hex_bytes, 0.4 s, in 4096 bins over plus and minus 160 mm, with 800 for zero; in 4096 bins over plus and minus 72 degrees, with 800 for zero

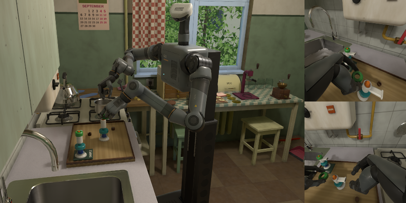R -258 500 1493, 19 78 -60, -98 20 -5, 7, tips 17 30 123, 25 62 125, 6 44 74, -13 40 67. L -236 552 1336, -44 80 40, 54 -12 83, 18, tips 16 -22 123, 25 -68 125, 6 -45 64, -13 -42 57. Camera 726, 1 33 94, 100 -2 0

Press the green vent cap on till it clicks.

7797D875F8018007FFED58008008008008008008008008008008008009108C88FF7FF8047FAFA0800800800800800800800800800800800800
